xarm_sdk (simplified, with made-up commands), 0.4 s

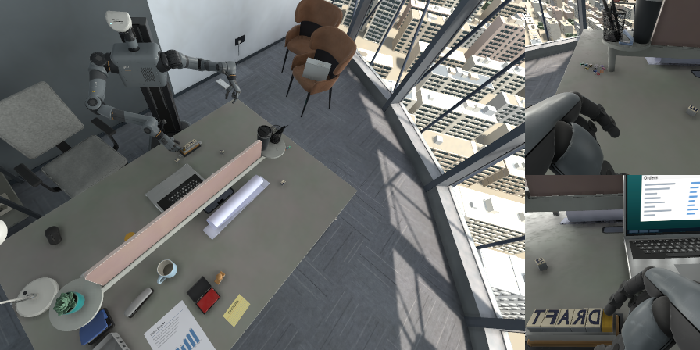R 571 199 66, -27 53 -80, 94 34 -9, 22, tips 17 20 123, 26 73 126, 6 44 74, -13 41 66. L 273 584 182, 39 -47 -79, -62 -77 15, 29, tips 17 -15 124, 26 -77 125, 6 -44 75, -13 -40 67. Base. Camera 1590 455 1358, -48 18 -86, 19 98 10
right.set_servo_cartesian([571.1, 199.4, 66.4, -173.5, -36.0, 106.2])
right.set_gripper_position(199)
right.move_thumb(17.2, 19.7, 123.4)
right.move_index(25.9, 73.4, 125.5)
right.move_middle(5.6, 43.9, 74.5)
right.move_ring(-13.1, 40.6, 66.4)
left.set_servo_cartesian([272.6, 584.3, 182.4, 169.3, -36.5, -32.7])
left.set_gripper_position(254)
left.move_thumb(17.3, -15.3, 123.7)
left.move_index(26.3, -77.4, 125.0)
left.move_middle(5.6, -43.6, 75.1)
left.move_ring(-13.1, -40.4, 66.6)
base.move(0.0, 0.0, 0.0)

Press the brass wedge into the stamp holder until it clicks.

right.set_servo_cartesian([570.0, 200.3, 84.7, -172.9, -35.7, 105.9])
right.set_gripper_position(203)
right.move_thumb(17.3, 19.6, 123.5)
right.move_index(26.2, 73.7, 124.6)
right.move_middle(5.6, 44.2, 74.2)
right.move_ring(-13.3, 40.5, 66.6)
left.set_servo_cartesian([273.0, 584.8, 181.7, 169.2, -36.5, -32.6])
left.set_gripper_position(258)
left.move_thumb(17.4, -15.3, 123.8)
left.move_index(26.5, -77.4, 125.0)
left.move_middle(5.6, -43.4, 74.4)
left.move_ring(-13.2, -40.5, 66.2)
base.move(0.2, 0.0, 0.0)
